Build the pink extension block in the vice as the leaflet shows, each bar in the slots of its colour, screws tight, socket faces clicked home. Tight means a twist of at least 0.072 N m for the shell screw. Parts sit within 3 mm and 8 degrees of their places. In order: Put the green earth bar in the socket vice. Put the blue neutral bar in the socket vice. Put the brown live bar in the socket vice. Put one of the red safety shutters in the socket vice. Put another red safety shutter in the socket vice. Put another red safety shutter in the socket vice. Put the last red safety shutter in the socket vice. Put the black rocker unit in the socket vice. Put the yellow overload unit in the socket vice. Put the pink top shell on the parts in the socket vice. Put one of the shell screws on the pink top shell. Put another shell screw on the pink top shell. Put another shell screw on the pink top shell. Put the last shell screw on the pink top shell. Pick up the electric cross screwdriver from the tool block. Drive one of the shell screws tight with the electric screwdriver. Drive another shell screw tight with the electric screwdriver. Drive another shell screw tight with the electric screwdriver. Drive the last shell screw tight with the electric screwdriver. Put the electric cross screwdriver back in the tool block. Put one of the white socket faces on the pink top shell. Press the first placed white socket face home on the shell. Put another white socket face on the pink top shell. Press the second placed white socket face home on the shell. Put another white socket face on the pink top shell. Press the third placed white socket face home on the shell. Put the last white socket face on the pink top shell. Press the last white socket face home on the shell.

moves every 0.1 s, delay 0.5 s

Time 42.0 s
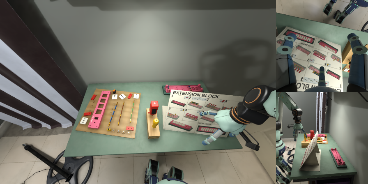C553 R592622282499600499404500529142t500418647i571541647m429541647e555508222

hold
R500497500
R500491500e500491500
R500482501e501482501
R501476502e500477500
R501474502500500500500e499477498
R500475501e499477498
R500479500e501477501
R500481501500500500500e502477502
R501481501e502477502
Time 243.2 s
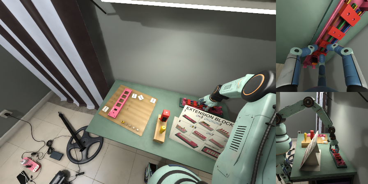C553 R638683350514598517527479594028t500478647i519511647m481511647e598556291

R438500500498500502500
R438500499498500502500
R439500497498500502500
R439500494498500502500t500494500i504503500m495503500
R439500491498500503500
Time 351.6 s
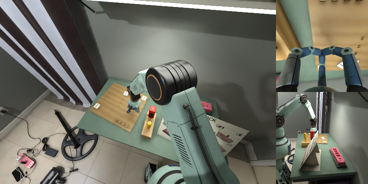C553 R501681341499600500449500586003t500490633i509504633m493504632e526550293

R557498523500512500500m503497498
R556499523500512500500
R556500523500511499500
R557500523500511499500
R556500523501512499500
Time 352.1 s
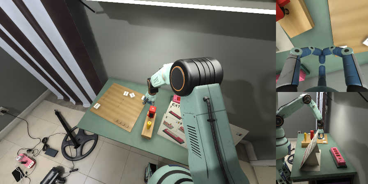C553 R531679354500600500469500595003t500490633i509504633m493505632e544551299

R553500522501511499500
R549500520500510500500i496497498m503497497
R543500517500509500500i497498498m503498497
R534501514501507499500
R523505510501505499500
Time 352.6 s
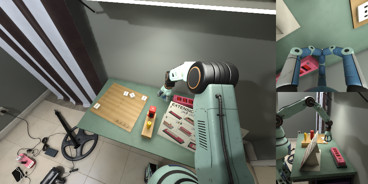C553 R562679367499600499490501599003t500490633i509504633m493504632e561557303

R512510506
R505512503
R502510501
hold
hold
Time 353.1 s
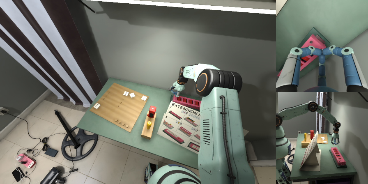C553 R587679377499600500508500600003t500490633i509504633m493504632e573568306

R499500500
hold
hold
hold
hold
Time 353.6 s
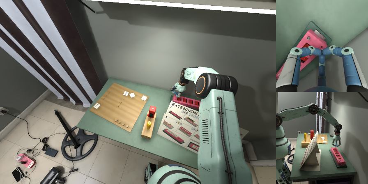C553 R591684379500600500510500600003t500490633i509504633m493504632e575573308

R500501499
R499503499
R498504499
R499504499
R500504500
R500503500
R500502500
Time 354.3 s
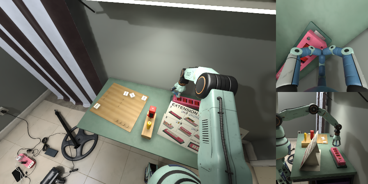C553 R590684379500600500510500600003t500490633i509504633m493504632e575573308

R500502500
R500502500
hold
R500502500
hold
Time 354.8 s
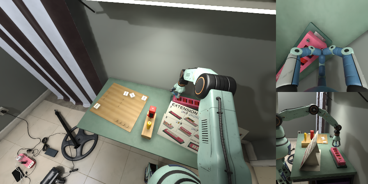C553 R590686378500600500510500600003t500490633i509504633m493504632e575574308

R500502500
R500502500
R500502500
hold
hold
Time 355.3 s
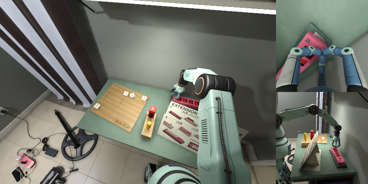C553 R590687378500600500510500600003t500490633i509504633m493504632e575575308

R500500500t500502499i497500498m501500500
hold
hold
hold
hold
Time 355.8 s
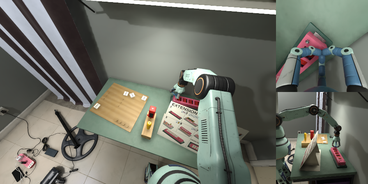C553 R590688378500600500510500600001t500491632i508504632m494503630e575575308

hold
Ri498499499
Rt500500499i499500499m500499500
Rt500497500i502502500m497502501
Rt500494501i505503501m494504502
Rt500494501i506503501m494504501
hold
hold
Ri501501500
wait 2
R500496500
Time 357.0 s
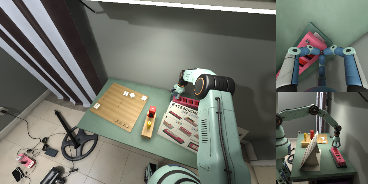C553 R590688378500600500510500600012t500485633i512507632m488507632e575575308

R500491500
R500486500
R500484500
R500487500
R500493499
R500496500
hold
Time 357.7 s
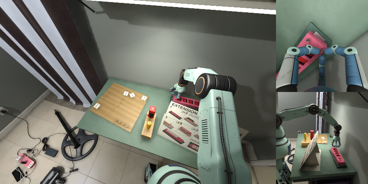C553 R590685378500600500510500600015t500484633i513508632m487508632e575574308

hold
hold
Rt500498502i502501502m497501502
Rt500484511i514508511m485508511
Rt500462516i535520517m464520517
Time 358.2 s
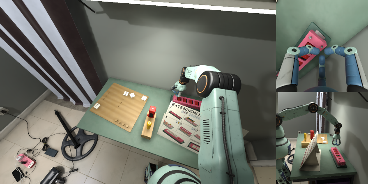C553 R590680378500600500510500600015t500484633i513508632m487508632e575570307

Rt500445512i546527513m454527513
Rt500450503i542524504m459524504
Rt500468497i529517497m472517497
Rt500486497
hold
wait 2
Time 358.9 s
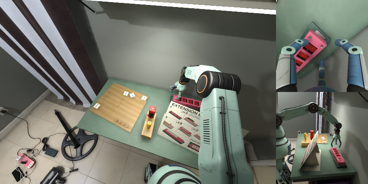C553 R590680378500600500510500600101t500440650i550529650m450529650e575570307

hold
R500493500
R499483500
R497468499500499500500
R492456497500497500500
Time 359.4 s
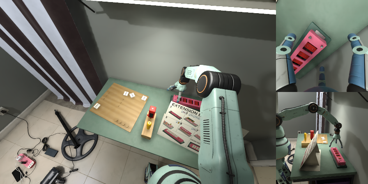C553 R590680378500600500510500600142t500418646i571541646m430541646e575570307

R482450493500492500500
R472449490499488500500t500506500i495497500m505496500
R461457486499484500500t500513500i489494500m511493500
R453466484499481500500t500513500i490494500
R447476482499478500500t500510500i490494500m510494500
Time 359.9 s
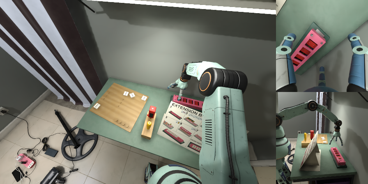C553 R589670378500600500509500600142t500418646i571541646m430541646e574565305

R444482480499476500500t500506500i490494500m510494500
R443487477499475500500t500505500i490494500m511494500
R444489473499474500500t500505500i490494500m510494500
R449490466499473501500t500506500i490494500m510494500
R456491461500472501500t500507500i490494500m510494500
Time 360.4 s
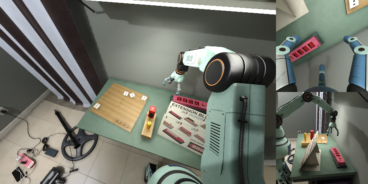C553 R570647371500600501481499598123t500430647i561535647m440534647e565545295

R462492453500472500500t500508500i490494500m510495500
R469494448499472500500t500509500i496498500m504498500
R479496449499475500500t500509500i496498500m504498500
R487498453499479500500t500509500
R493499461499484500500t500499500i497498500m503498500
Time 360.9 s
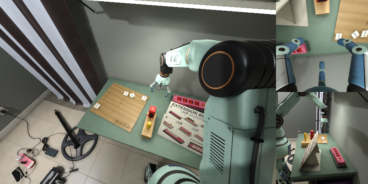C553 R541641356500600500436500577095t500439647i546527647m454526647e551532284

R496500470499488501500t500503500i492495499m507496499
R498500480499492501500t500501500i499499500m501499500
R499500488499495500500t500507499i496498499m504497499
R500500494t500504500i503502500m497502500
hold
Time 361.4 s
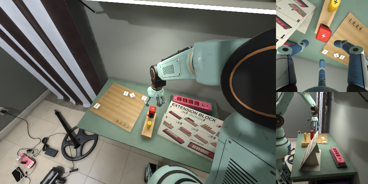C553 R528638330501600501409500541075t500452647i539522647m462522647e547520267

hold
hold
hold
hold
hold
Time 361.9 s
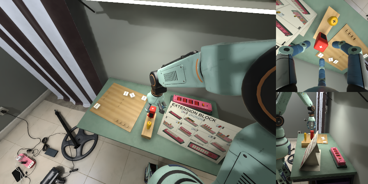C553 R527638322500600500405500530067t500456646i535520646m465520646e547516260

R500505501
R500511503
R501517503
R501520503
R501525502
R500528501
R500529500
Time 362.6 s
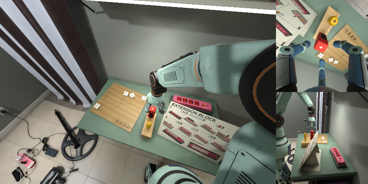C553 R527640322500600500405500530070t500456647i537521646m463521646e547517261

R500530500
R500528500
R500525500
R500517499
R500510500
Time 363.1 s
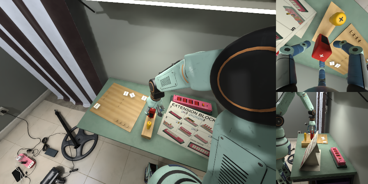C553 R527652323500600500405500530070t500456647i537521646m463521646e545522269

R500505500
hold
hold
Rt500506500i495497500m505497500
Rt500512500i490494500m510494500
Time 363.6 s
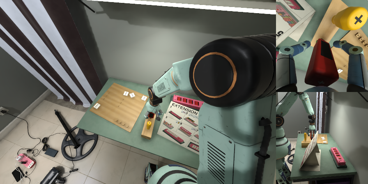C553 R528665323500600500405500530070t500456647i537521646m463521646e543528278

Rt500512500i490494500
Rt500512500i490494500m510494500
Rt500505499i495497499m505497499
Rt500514495i482490493m517490493
Rt500523489i470483483m530483483
Rt500526487i466481479m533481480
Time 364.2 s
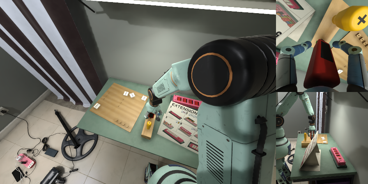C553 R528666323500600500405500530061t500462647i534519646m467519646e542529279

Ri467482480
Rm532483481
hold
Ri467482480m533483480
hold
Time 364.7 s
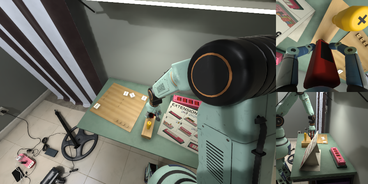C553 R528666323500600500405500530042t500472646i526514646m474514645e542529279

hold
hold
R500498500
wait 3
R500492500
R500482500t500524488i466482479m534483479
R500468500
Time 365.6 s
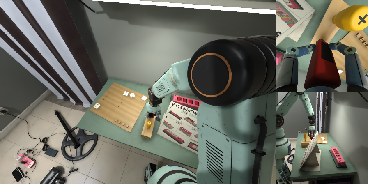C553 R528666323500600500405500530041t500473645i526514646m475514645e542529279

R501457501
R505458511500501500500
R511466524500503500500
R520480539500505500500
R528494547500507500500
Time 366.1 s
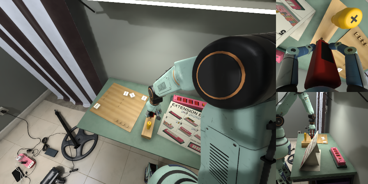C553 R528661323500600500405500530041t500473645i526514646m475514645e543527277

R538500547500508500500
R545500540501509500500i465482478
R550500533502508499500
R554501529502508499500
R556502527502508500500
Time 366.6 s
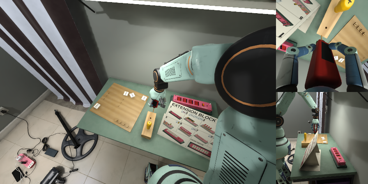C553 R534644336500600501407500536041t500473645i526514646m475514645e548522271

R556501525501508500500
R552501521501507499500
R545501518501506499500i465483478m535483478
R537503515501505499500
R527505511501504500500
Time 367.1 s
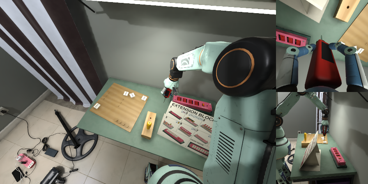C553 R560645355500600501413499550041t500473645i526514646m475514645e557531282

R515507506
R505508503501501499500
hold
hold
hold
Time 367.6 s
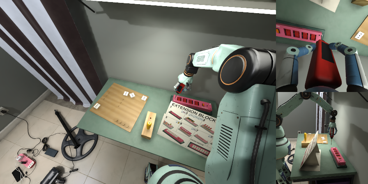C553 R584647366500600502420498559041t500474645i526515646m475514645e569539290

hold
hold
hold
hold
hold
hold
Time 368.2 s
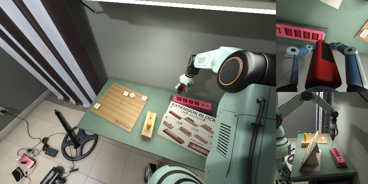C553 R587649367500600503420498561041t500474645i526515646m475514645e571542291

R500500499
Ri464483478
hold
R500499500
Rt500523489m536483477
hold
R499502500
R498504500
R498503499
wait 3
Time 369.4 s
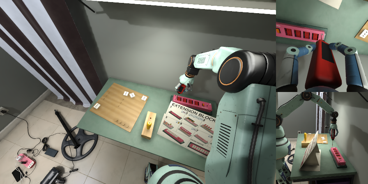C553 R587650367500600503420498561041t500474645i526515646m475515645e571542291

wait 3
R500500500
R500503500
R500504500
R499504500
R499504500
R500506500
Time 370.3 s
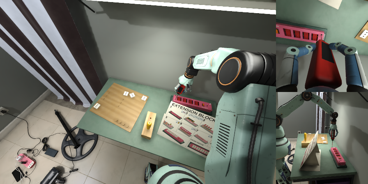C553 R586651367500600503420498561041t500474645i526515646m475515645e571543292

Rt500522490i463483477m537484477
hold
R500504500t500523490i462482476m537483476
R500504500500501500500
hold
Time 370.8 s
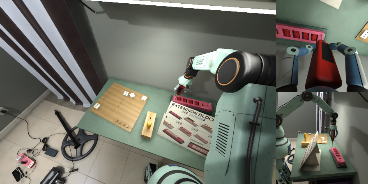C553 R586653367500600503420498561041t500474645i526515645m475515645e571543293

Rt500522490
Ri462483476
hold
hold
R500504500
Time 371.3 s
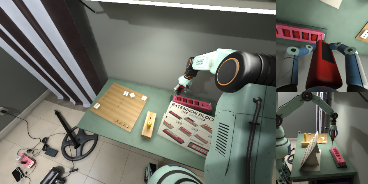C553 R586653367500600504421498561041t500474645i526515645m475515645e571543293

hold
hold
R500505500500501500500
Rt500521491
R500504500
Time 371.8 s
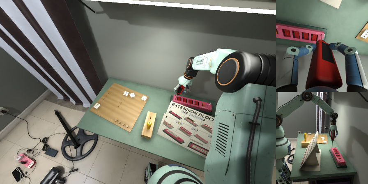C553 R586653367500600504421498561041t500474645i526515645m475515645e571543293

hold
hold
hold
hold
R500505500
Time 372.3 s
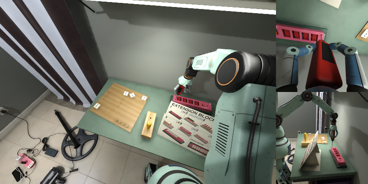C553 R586653367500600504421498562041t500474645i526515645m475515645e571544293

hold
R500504500500501500500
hold
hold
hold
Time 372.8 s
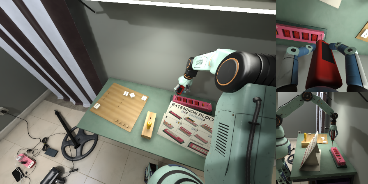C553 R586653367500600504421498562041t500474645i526515645m475515645e571544293

R500505500
hold
hold
R501504500t500520492i462484476
hold
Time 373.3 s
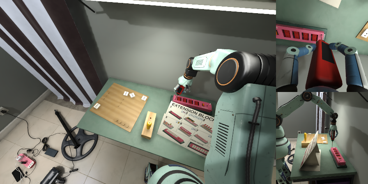C553 R586653367501600504422498562041t500474645i526515645m475515645e571544293

R500504500500501501500
hold
R500505500
hold
R500504500
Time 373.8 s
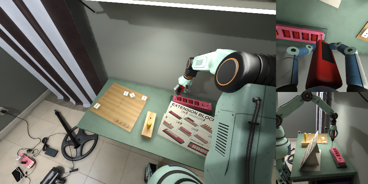C553 R586653367501600504422498562041t500474645i526515645m475515645e571544293

hold
hold
hold
R500505500500501500500
hold
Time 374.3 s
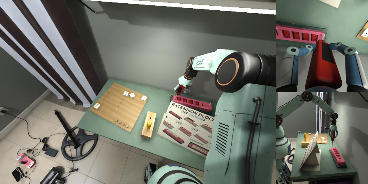C553 R586653367500600504422498563041t500474645i526515645m475515645e571544293

Rt500519492i463485477m537484476
R500504500
hold
Ri462484476m538484475
R500504500
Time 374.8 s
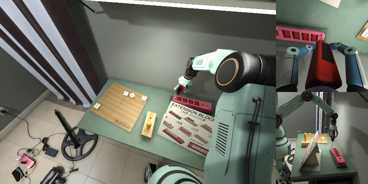C553 R586653367500600504423498564041t500474645i526515645m475515645e571544293

hold
hold
hold
R500504500500501500500
hold
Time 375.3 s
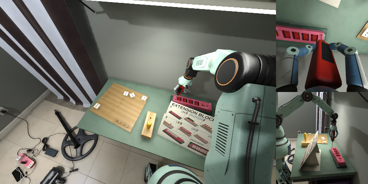C553 R586654367500600503423498564041t500473645i526515645m475515645e571544293

R499505500
Ri463485477
R500504500
hold
hold
